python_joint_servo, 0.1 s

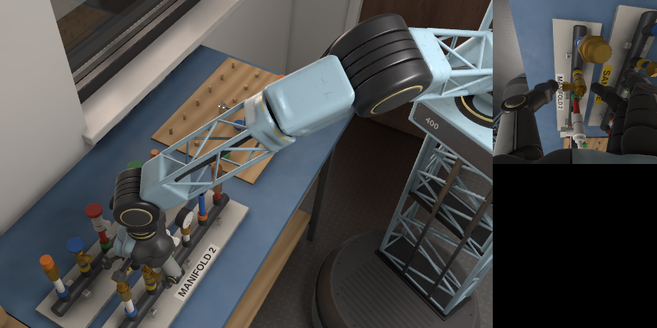R joints -3 61 -28 76 30 48 32, 848 -197 152, 1 -5 -100, 44 -89 5, 61, tips 0 -43 176, 30 94 177, 0 41 178, -30 103 173. Torso joints 709. Base. Camera 1024 362 1154, -40 -52 -75, -81 59 2
arm.servo_j([-0.055, 1.070, -0.489, 1.334, 0.518, 0.839, 0.561])
arm.gripper.move(0.061)
arm.move_thumb(0.000, -0.043, 0.176)
arm.move_index(0.030, 0.094, 0.177)
arm.move_middle(0.000, 0.041, 0.178)
arm.move_ring(-0.030, 0.103, 0.173)
torso.move(0.709)
base.move(0.000, 0.000, 0.000)

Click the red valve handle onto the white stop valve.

arm.servo_j([-0.063, 1.039, -0.502, 1.342, 0.510, 0.864, 0.563])
arm.gripper.move(0.060)
arm.move_middle(0.000, 0.041, 0.179)
arm.move_ring(-0.030, 0.107, 0.170)
